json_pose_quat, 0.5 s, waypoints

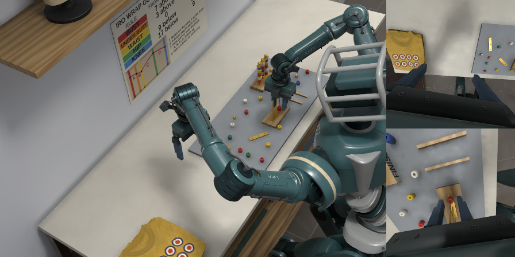R 421 -152 856, 1 0 -100, -99 -15 -1, 31. L 390 342 1087, 0 0 -100, 0 -100 0, 110. Base. Camera -439 1055 2289, 52 -46 -72, -73 -68 -10
{"right": {"position": [0.421, -0.152, 0.856], "rotation": [0.003, -0.760, 0.650, -0.003], "gripper": 0.031}, "left": {"position": [0.390, 0.342, 1.087], "rotation": [0.000, 1.000, 0.001, 0.000], "gripper": 0.110}, "base": [0.000, 0.000, 0.000]}

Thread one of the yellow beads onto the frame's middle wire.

{"right": {"position": [0.427, -0.152, 0.934]}}
